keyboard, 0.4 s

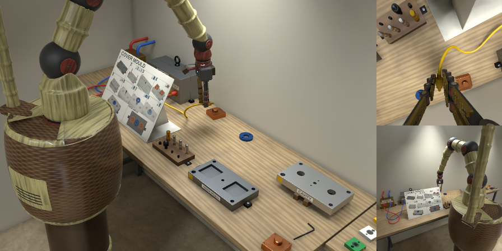R 93 908 1669, 8 100 2, -25 0 97, 17. Base. Camera 1058, 1 53 85, 100 -2 0

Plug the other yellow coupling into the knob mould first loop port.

> a43 r26 w70 q33 x17
